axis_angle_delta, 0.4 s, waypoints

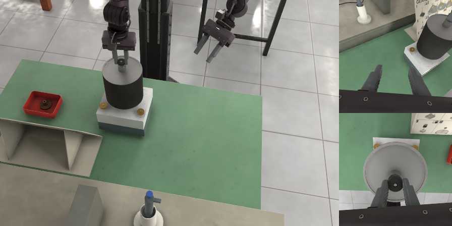R 499 1 1110, 0 0 -100, 13 -99 0, 27. L 422 291 1127, 61 -43 -66, -58 -82 -1, 51. Base. Camera 1376 308 2025, -59 -8 -80, -18 98 4

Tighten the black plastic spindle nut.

right position: 0.3 -0.1 -0.1; rotation: 0.00 0.00 -1.00 50.5; gripper: 1.6
left position: 0.1 0.0 0.0; rotation: 0.96 0.04 -0.26 0.1
base: 0.0 0.0 0.0
